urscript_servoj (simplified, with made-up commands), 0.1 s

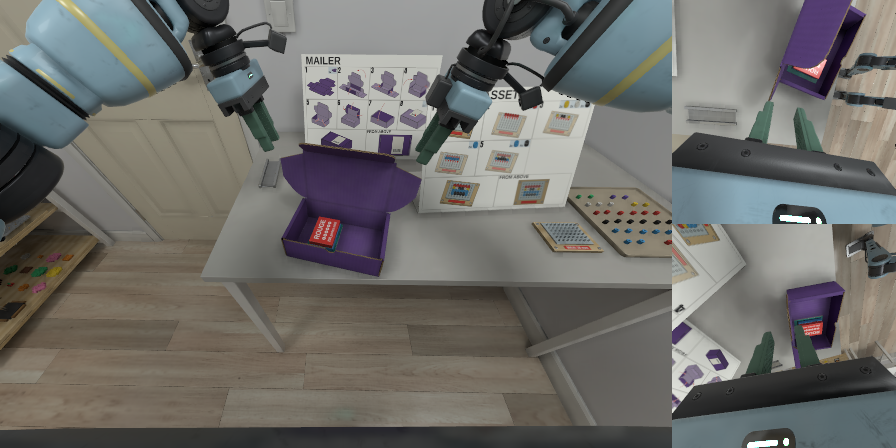R joints 136 34 -87 79 -72 89 -32, 599 -166 223, 5 27 -96, -98 19 0, 30. L joints 130 20 -76 57 102 -99 -55, 640 130 226, -4 -29 -96, -100 9 1, 30. Torso joints 328. Base. Camera 218 0 446, 67 0 -75, 0 -100 0
right: servoj([2.3818, 0.6020, -1.5272, 1.3808, -1.2503, 1.5568, -0.5611])
right: rq_move(186)
left: servoj([2.2749, 0.3550, -1.3309, 0.9869, 1.7813, -1.7308, -0.9586])
left: rq_move(185)
set_torso([0.328])
set_base([0.000, 0.000, 0.0000])

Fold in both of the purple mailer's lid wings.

right: servoj([2.3841, 0.6019, -1.5284, 1.3858, -1.2542, 1.5554, -0.5560])
left: servoj([2.2780, 0.3016, -1.3324, 0.8659, 1.7615, -1.7492, -1.1191])
